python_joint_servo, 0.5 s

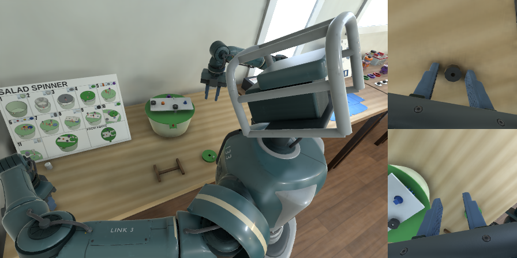R joints 122 68 -99 119 -69 103 120, 359 -293 204, 0 0 -100, -93 -38 0, 34. L joints 94 42 -110 55 -78 78 -53, 583 388 14, -1 1 -100, 90 44 0, 43. Torso joints 376. Base. Camera 39 401 695, 36 -64 -68, -83 -56 9
right.servo_j([2.131, 1.191, -1.725, 2.073, -1.212, 1.795, 2.089])
right.gripper.move(0.034)
left.servo_j([1.642, 0.737, -1.918, 0.962, -1.362, 1.367, -0.918])
left.gripper.move(0.043)
torso.move(0.376)
base.move(0.000, 0.000, 0.000)

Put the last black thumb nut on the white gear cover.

left.gripper.move(0.000)
